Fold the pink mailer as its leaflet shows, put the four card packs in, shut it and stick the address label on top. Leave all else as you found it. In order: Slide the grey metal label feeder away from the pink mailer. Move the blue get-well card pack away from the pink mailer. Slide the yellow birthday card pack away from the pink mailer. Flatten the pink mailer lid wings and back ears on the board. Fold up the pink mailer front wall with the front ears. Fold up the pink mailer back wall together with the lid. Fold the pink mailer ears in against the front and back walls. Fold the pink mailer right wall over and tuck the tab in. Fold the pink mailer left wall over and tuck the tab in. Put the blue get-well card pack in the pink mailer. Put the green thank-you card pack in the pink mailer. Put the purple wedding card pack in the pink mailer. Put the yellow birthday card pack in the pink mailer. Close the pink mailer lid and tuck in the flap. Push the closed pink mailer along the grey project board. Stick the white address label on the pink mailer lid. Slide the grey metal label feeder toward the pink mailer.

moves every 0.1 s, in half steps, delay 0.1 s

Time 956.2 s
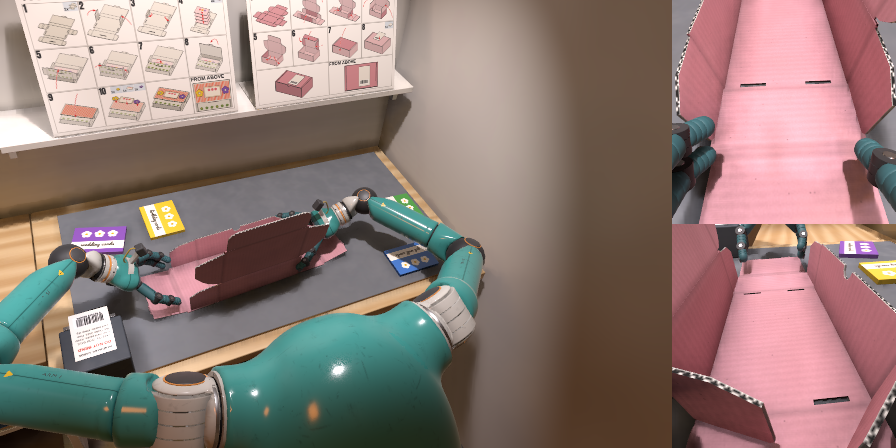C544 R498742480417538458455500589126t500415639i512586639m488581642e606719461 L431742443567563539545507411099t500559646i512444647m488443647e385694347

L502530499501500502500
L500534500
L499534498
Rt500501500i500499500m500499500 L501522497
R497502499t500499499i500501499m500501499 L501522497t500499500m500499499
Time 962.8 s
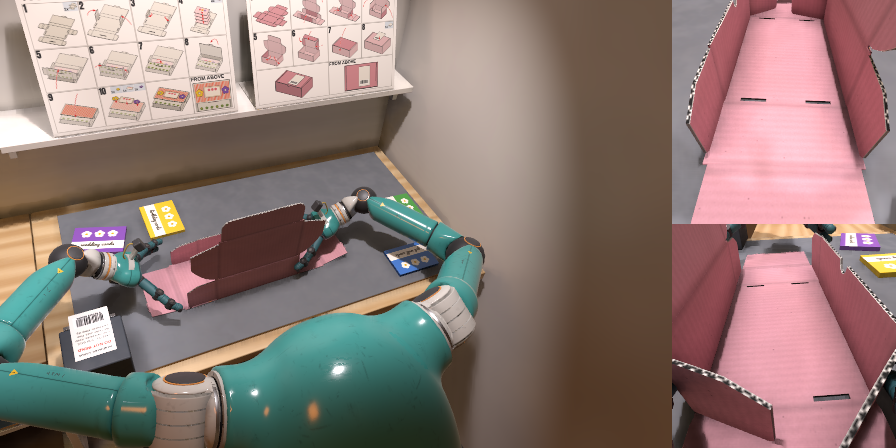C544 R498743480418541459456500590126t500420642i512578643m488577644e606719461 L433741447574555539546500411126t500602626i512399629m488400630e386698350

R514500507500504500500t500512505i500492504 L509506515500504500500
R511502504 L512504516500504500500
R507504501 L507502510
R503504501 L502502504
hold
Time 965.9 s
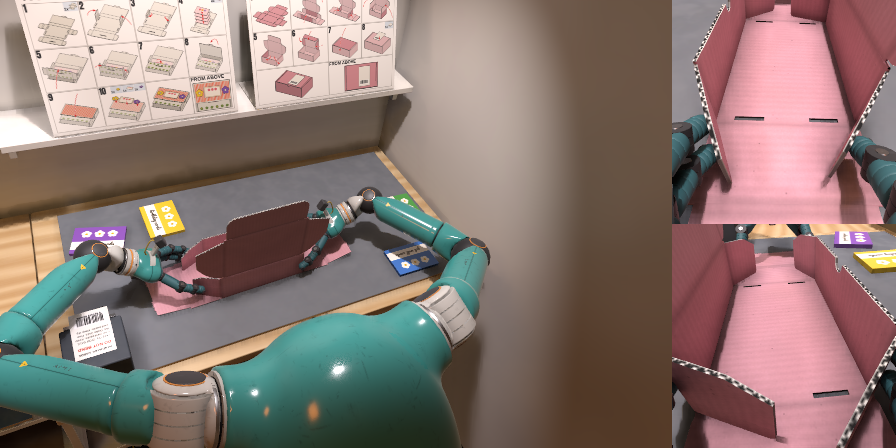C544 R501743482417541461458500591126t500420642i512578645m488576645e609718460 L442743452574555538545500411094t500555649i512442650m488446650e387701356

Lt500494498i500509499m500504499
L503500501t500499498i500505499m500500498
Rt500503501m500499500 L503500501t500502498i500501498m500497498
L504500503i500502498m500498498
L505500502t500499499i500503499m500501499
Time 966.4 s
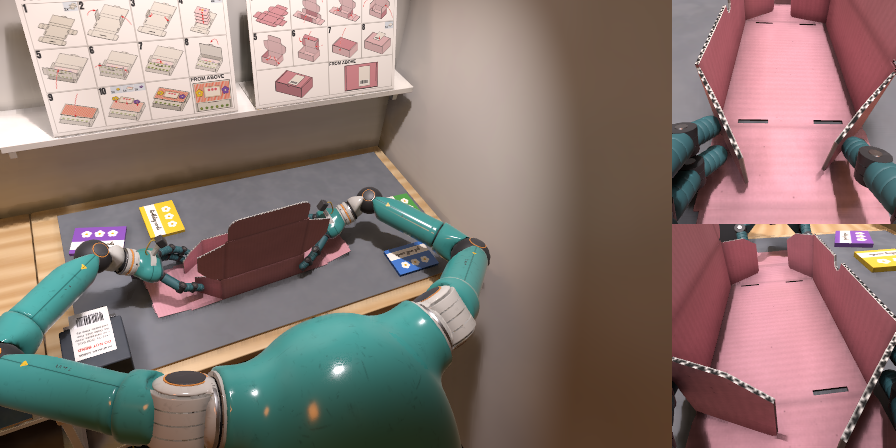C544 R501743482418541461457501590126t500419643i512578645m488576645e609718460 L443743452574555538545500411085t500551647i512448648m488450648e387701356

L505500502t500496499i500505499m500503499
L505500502t500495499i500506500m500504499
L505500502m500504500
L505500502t500495500i500506500m500503500
L506500504i500506500m500503500
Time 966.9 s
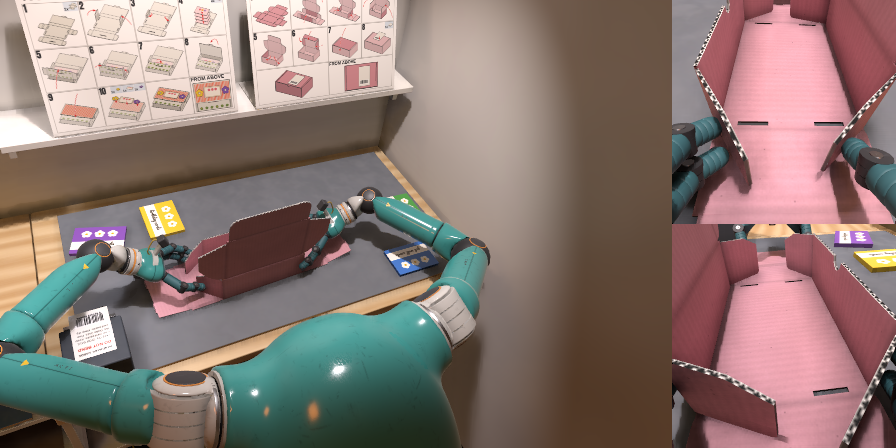C544 R501743482417541461457501591126t500420642i512578645m488576645e609718460 L444743452574555538545500411081t500549646i512449647m488453647e387701357

L506500504t500496500i500506500e501492506
L506500504t500496500i500506501m500503500e501492506
L509498505t500496500m500503500
L511500504t500495500i500505500m500503500
L511500506i500505500m500503500
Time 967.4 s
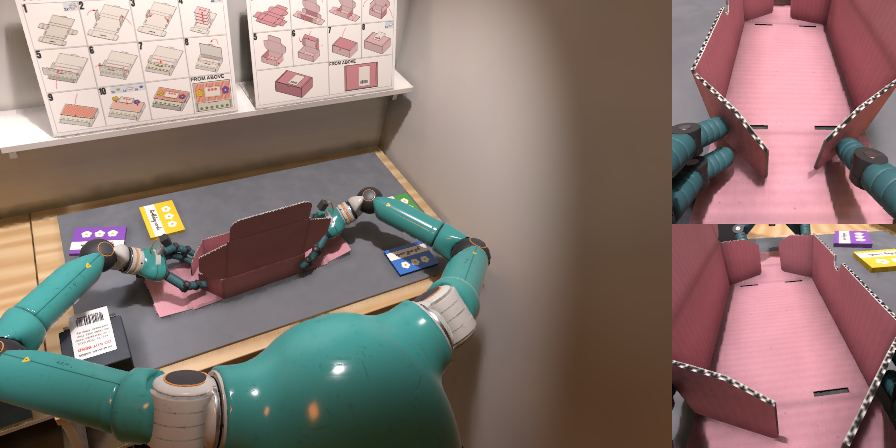C544 R501743482417541461458500591126t500420642i512579645m488577645e609718460 L445743453574555538546500411073t500545646i512454647m488457647e387700358

L511500506t500496500i500506500m500503500
L514500507t500495500i500507500m500505500
L519500509t500495500
L525500510t500494499i500507499m500505499
L534500517t500493499i500508499m500506499
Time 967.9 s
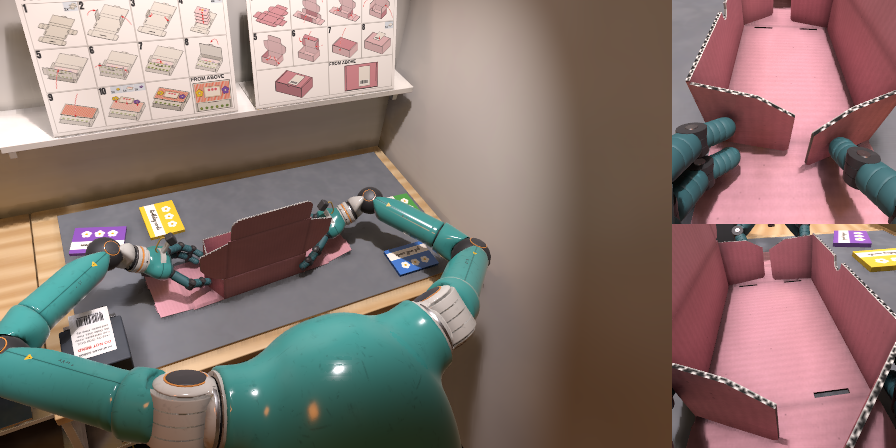C544 R501743482417541461458501591126t500420642i512579644m488577645e609718459 L448743455574555538546500411063t500540646i512459647m488462647e388701360

R496500497500500500500 L542500522t500492499i500508499m500507499
L538498520t500491499i500508500m500508500
R499500498 L527498514t500491499i500507500m500507500
L518500509t500492499
L512500507t500498500i500501500m500501500
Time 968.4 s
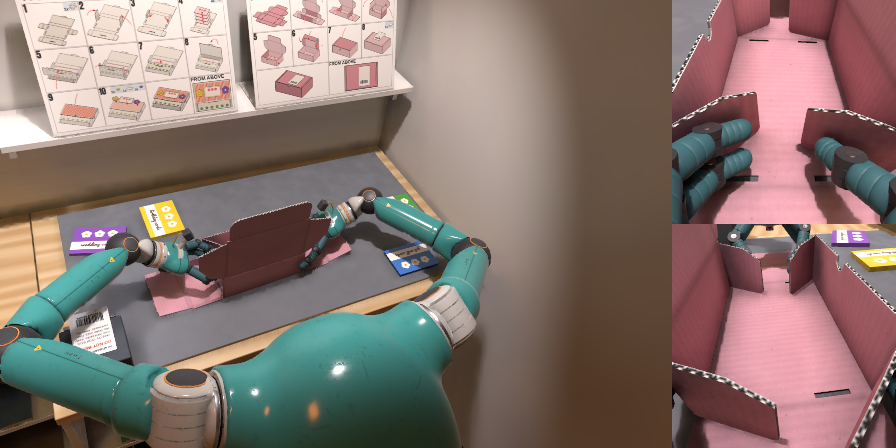C544 R501743482417541462459501591126t500420642i512581644m488578644e609718459 L457743459575555538545500411040t500529644i512471646m488471646e390702366

L509500505t500503500i500498500m500498500
Lt500506501i500496500m500496500
Li500495501
Lt500505501i500495501m500497500
Lt500505501i500495501m500497501
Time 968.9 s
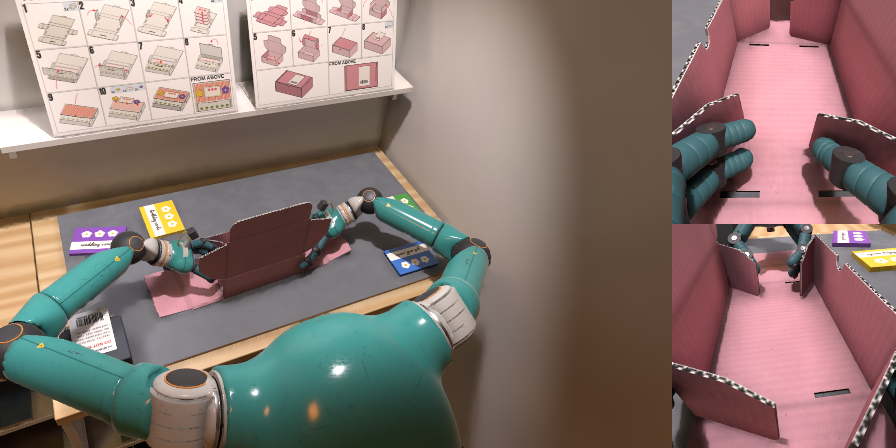C544 R501743482417541462458501591126t500420642i512581644m488578644e609718459 L458743460574555538545500411041t500529644i512472645m488470646e390702367

L501502502
L505502502t500503501m500499501
L508500503t500509501i500490500m500493500
L509500505t500506501i500494501m500496500
L507500506t500510500i500489500m500492500
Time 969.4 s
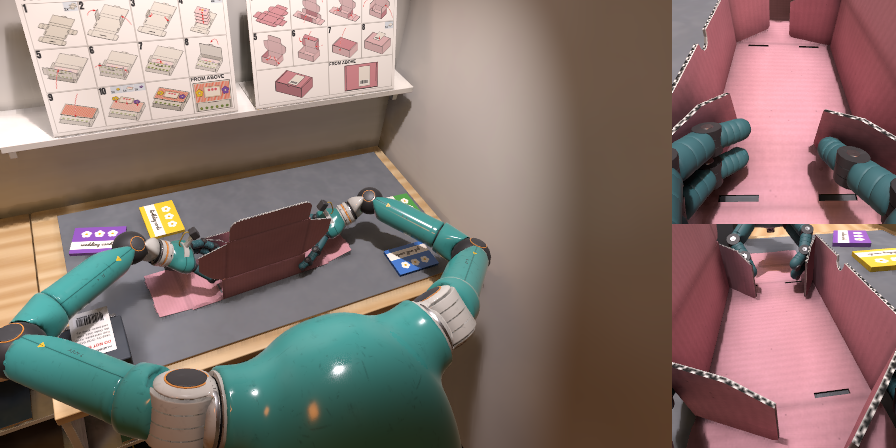C544 R501743482417541462458501591126t500420642i512581644m488578644e609718459 L459743460574555538545500411049t500533645i512468646m488467647e391702368

L506500504t500509500m500496500
L506500504t500512500i500487500m500492500
L506498504t500511500m500496500
Lt500513499i500486499m500492500
L504500503t500512499i500490499m500497500
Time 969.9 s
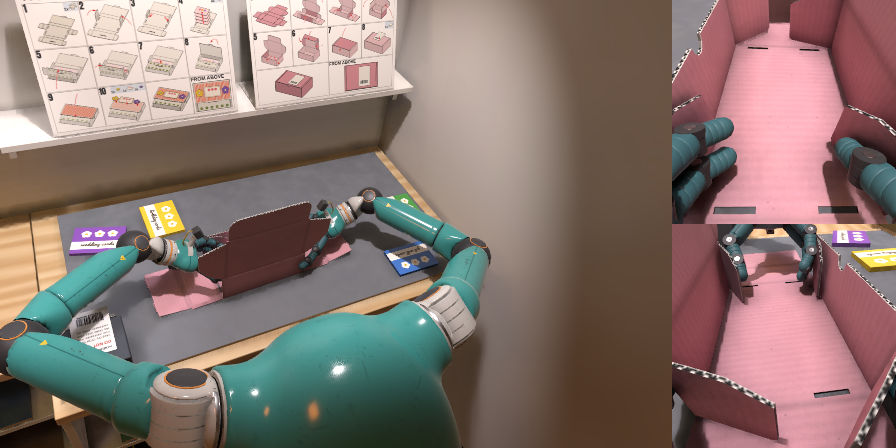C544 R501743482417541462459501591126t500419642i512582643m488578644e609718459 L461743461574555538545500411073t500547646i512456647m488457647e391703369

L481500491t500508499i500489499m500496500
L445498473t500502500i500493499m500501500
L419498459t500487501i500509500m500505500e478484444
L413496455t500484501i500512500m500505500
L424490461i500513500m500505500
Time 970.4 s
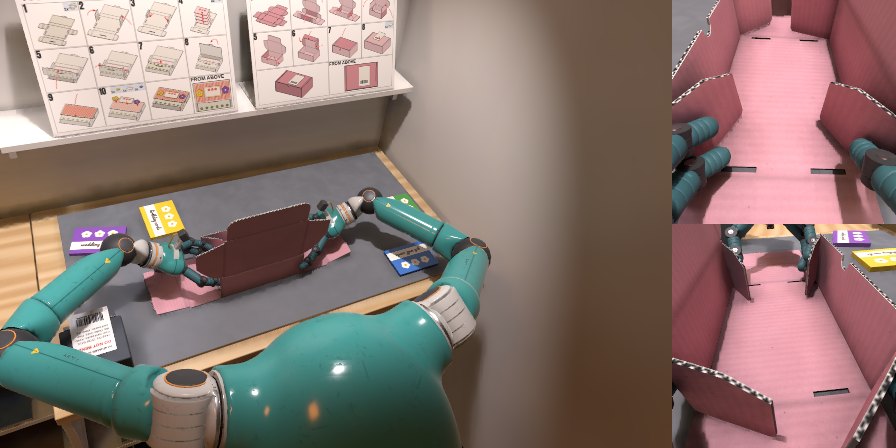C544 R501743482417541462458501591126t500419642i512582643m488578644e609718460 L451743456574555538546500411085t500553645i512447646m488455647e388701362

L441480468i500505500m500505500
L452476474497500499500t500502500i500501500m500500499
L457472478496498500500t500498499i500509500m500509499
L457474478488490497500t500497499i500504500m500504500
L457476478476478496500i500505500m500505500
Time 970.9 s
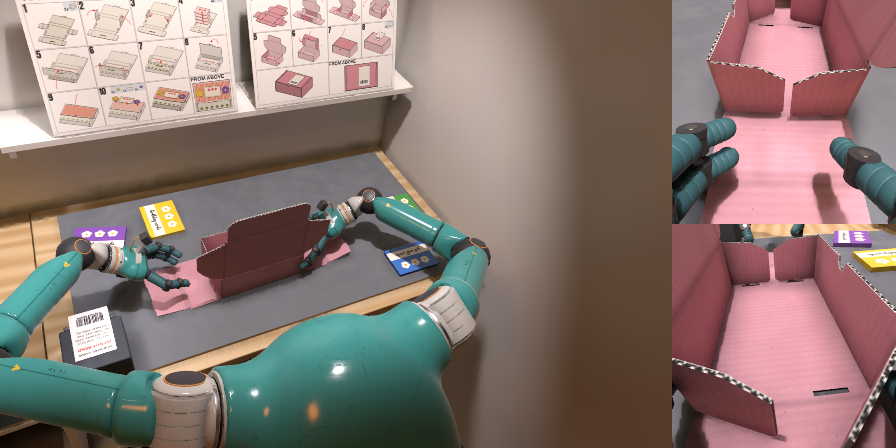C544 R501743482417541461458501591126t500419642i512581644m488577644e609718460 L435738448574555538546499411064t500542646i512460646m488461646e386697352

L462482480463468493500t500495500i500504500m500503500
L467486482455462493500t500498500i500502500m500501500
L473490486452460492500t500492499i500507499m500506499
L477490489452458492500t500498500i500501500m500501500e501464497
L480494490452458492500t500494500i500505500m500505500e502464499
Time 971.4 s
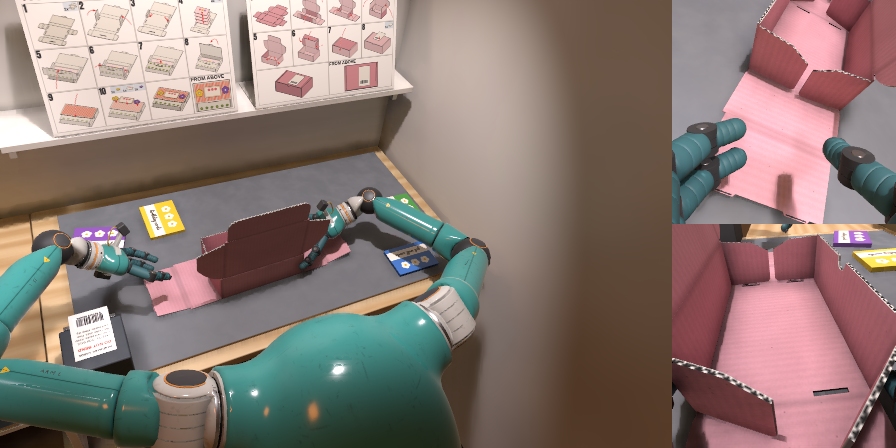C544 R501743482417541461458501591126t500419642i512580644m488577644e609718460 L425733443567564538568469434052t500535645i512466646m488466646e385688346

L482496491452456492500t500501501i500499501m500499501e502474504
L483502492451456494500
L486506493452456496500i500498500
L494512496454454502500
L500524500454452506500
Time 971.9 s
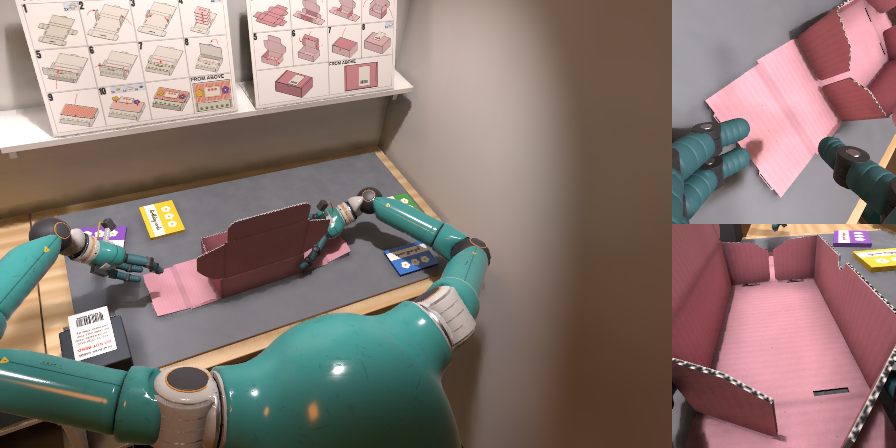C544 R501743482417541461458501591126t500419642i512580644m488577644e609718460 L420733440557576532582445486048t500533646i512468647m488468647e385681347

L509532505456452510500
L513540509456452514500
L512532507468464513500
L506514504486484507500
hold
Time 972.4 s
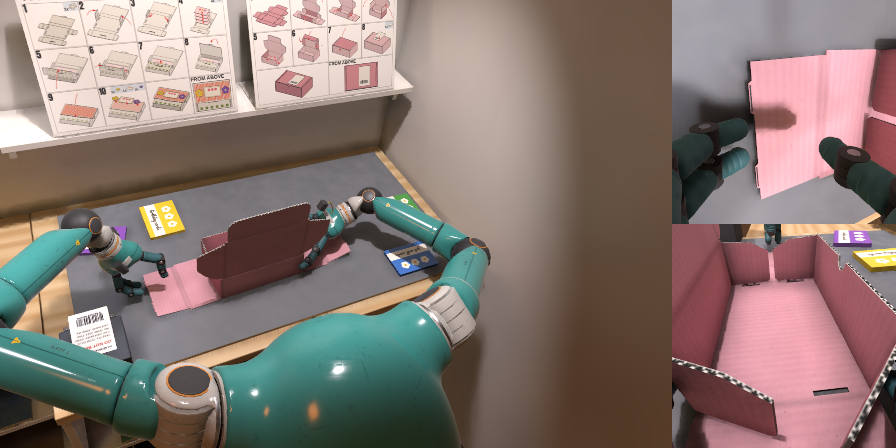C544 R501743482417541461458501591126t500419642i512580644m488577645e609718460 L422741441538590520581457540049t500534646i512467646m488468647e387680357

hold
L500502500
Rt500506503i500493503m500496502 L500512500499498503500
Rt500510505i500490504m500493504 L500524500
Rt500515506i500487505m500489504 L503530501497498504500
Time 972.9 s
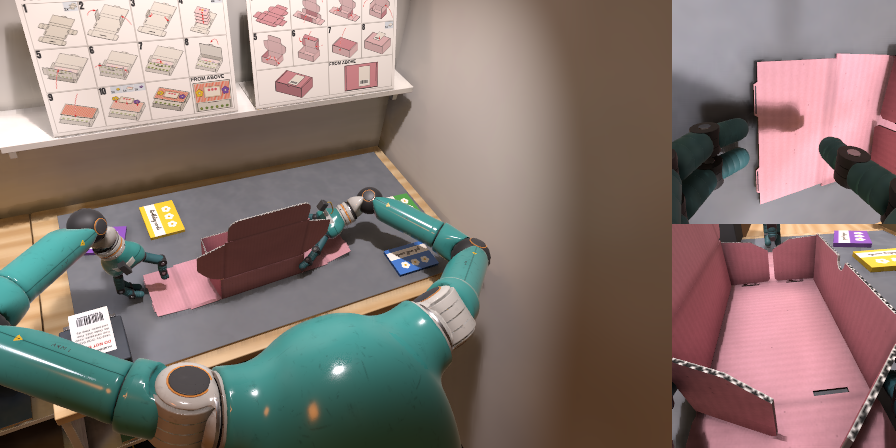C544 R501743482417541461458501591126t500420643i512579644m488577645e609718460 L422743441536591519581460542049t500534646i512467646m488468647e387680357

Rt500514505i500488504m500489504 L501528502498496505500e502500508
Rt500514505i500487505m500489504 L501516502
Rt500511504i500486505 Li500498501m500497501
Rt500506502i500489504 Li500497501
Rt500507502i500489503m500498500 Li500496502m500495502
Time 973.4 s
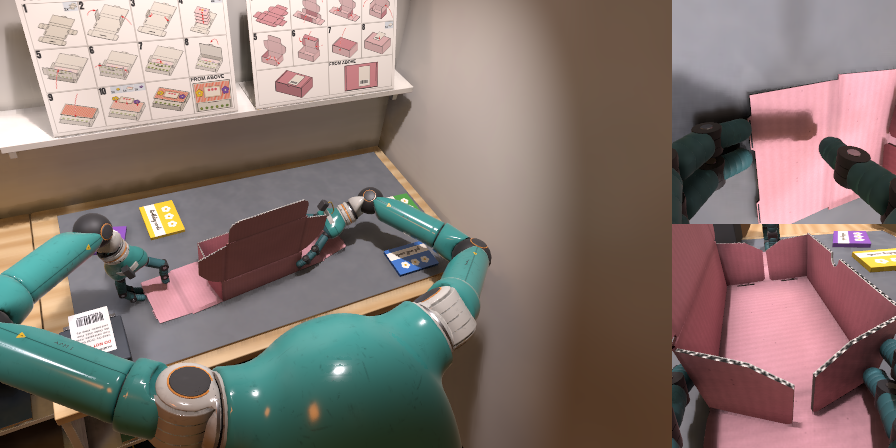C544 R501743482417541462458501591122t500430647i512573647m488566650e609718460 L421747441533593518581463544047t500534646i512470646m488470646e387680359

Rt500505502i500491502
Rt500503501i500494502m500501499 Li500495502m500494502
Rt500501500i500497501m500503499 L501514502i500495502
Rt500498499i500499500m500504498 L500518500i500494502m500493501
Rt500497499
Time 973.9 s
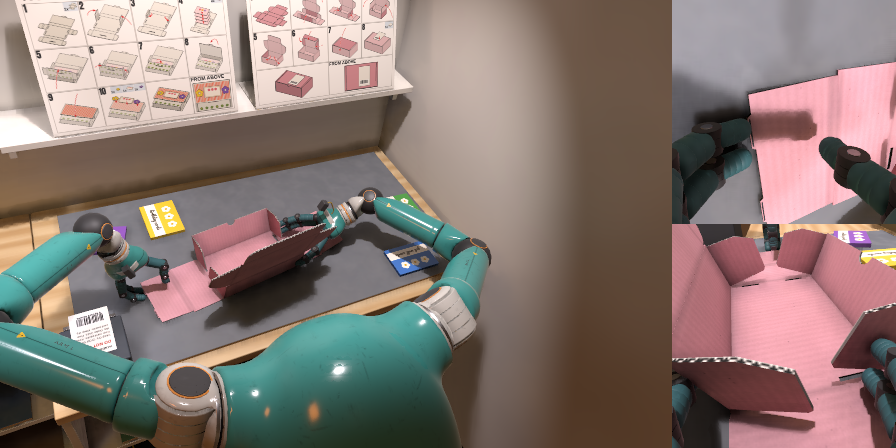C544 R501743482417541462458501591117t500433648i512569648m488566649e609718459 L422747441532593518581463544047t500534646i512469646m488470646e387680359

Rt500497499m500503499 Li500493502m500492502
Rm500502499 Li500492502m500491502
Rt500499499
Ri500500499 Li500491502m500490502
Lm500489502
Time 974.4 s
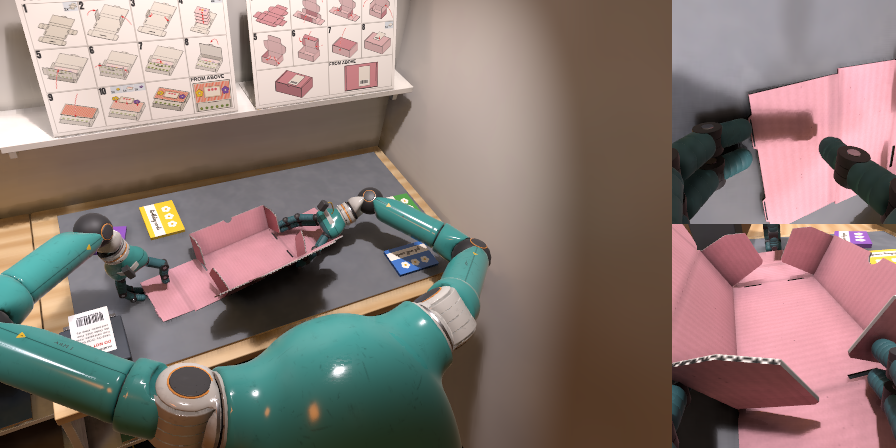C544 R501743482417541462458500591123t500429646i512569647m488569647e609718460 L422747441532593518582463544047t500534646i512470646m488470646e387680359

L501518502i500490502
L506516504m500488502
Rm500501500 L512514507i500490502
L519514511i500491502m500489502
L521516512i500493502
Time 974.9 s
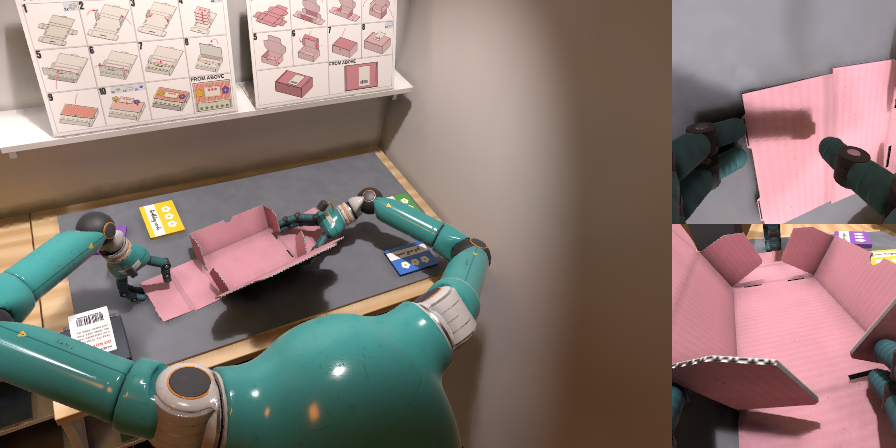C544 R501743481417541462458500591124t500429646i512570646m488569647e609718460 L423746442532593518582463545052t500534646i512464646m488464646e387680360

L517516508507502486500
L508516503514502473500i500500502m500498501
Ri500499501 L502516499517502466500i500504502m500501501
L501518497518502463500i500505502m500502501
L501518497518502463500i500505501m500503501
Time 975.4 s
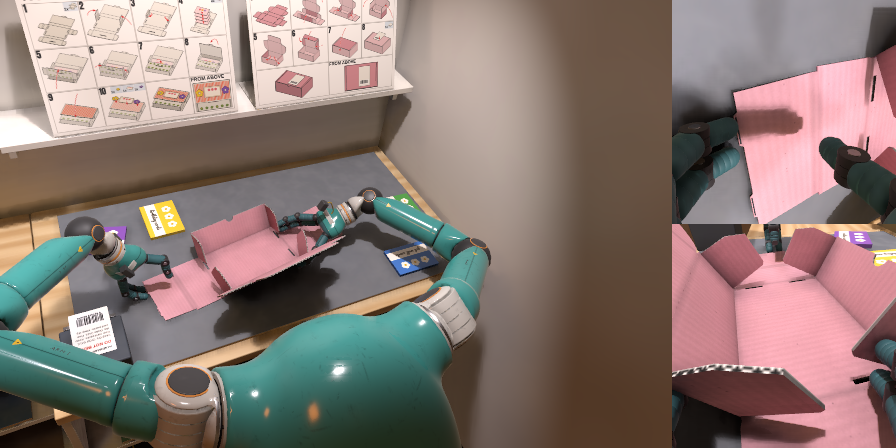C544 R501743481417541462458500591125t500429646i512571646m488570647e609718460 L424744443545586525575448541055t500534646i512462647m488462647e387681356

L500514496518502463500i500502501m500501501
L501504497516502468500i500500501
L503492501513500476500
L505480502509500481500
L508472503509500482500i500499500m500499500
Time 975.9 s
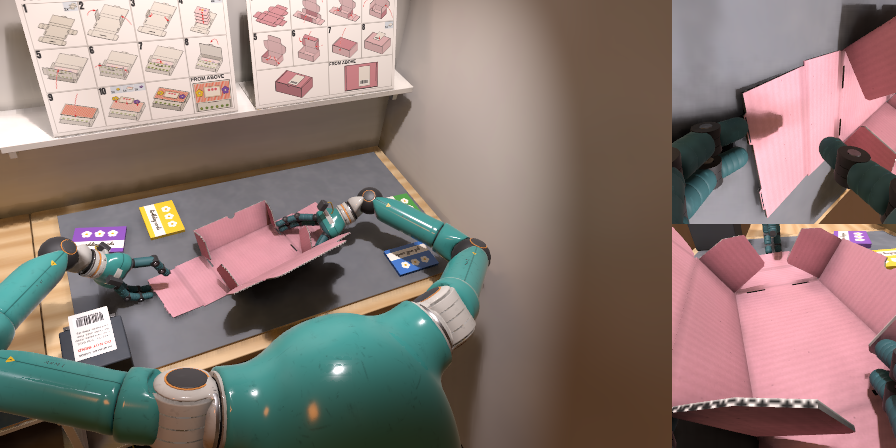C544 R501743482417541462458501591125t500429646i512571646m488570647e609718460 L424743443564568535560427532051t500534646i512466648m488466648e385687349

L509472505510500484500i500501499m500501499
L511474506508500485500m500502499
L512474507508500483500i500503499
L515476508508500483500i500504499
L512486507506500489500i500504499
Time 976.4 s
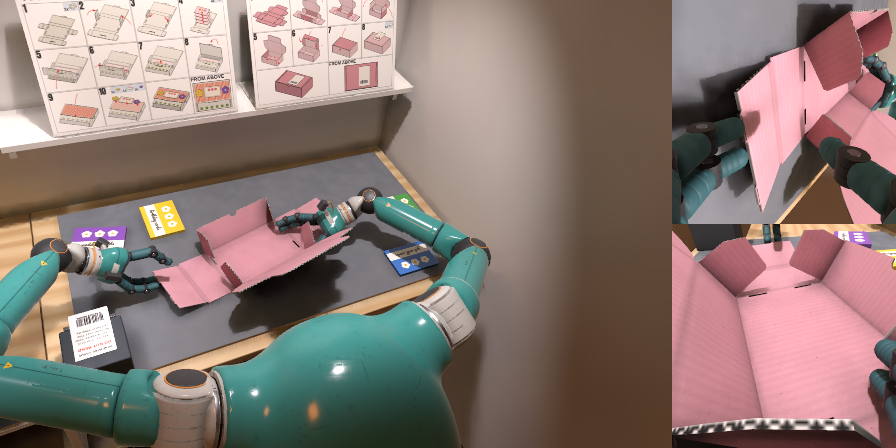C544 R501743482417541462458500591125t500429646i512571646m488570647e609718460 L426735444573556540549417527051t500534646i512465647m488467647e385688347

Li500504499
L503500501
Li500503499
hold
L500502500501500497500
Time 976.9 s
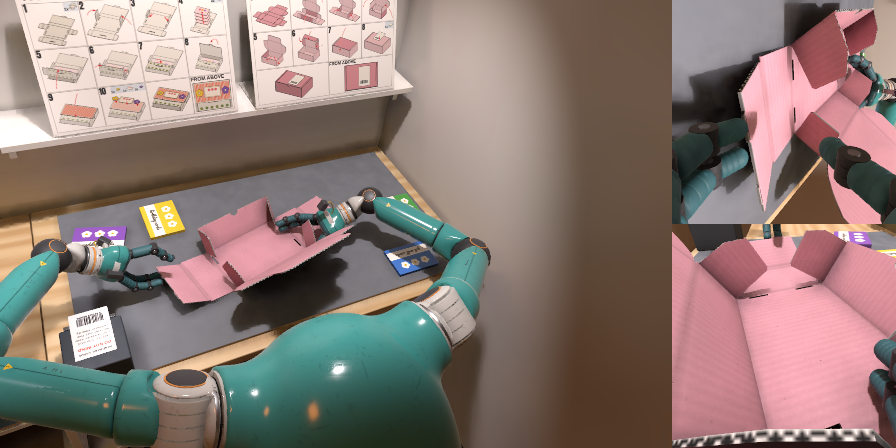C544 R501743482417541461458500591124t500429646i512571647m488570647e609718460 L428734445575552541546415525049t500534646i512467646m488467647e385689347

L501504502506494493500
L501504502509488487500e499504483
L501504502510486484500
L504504503508488485500i500501501
L509506505505488491500
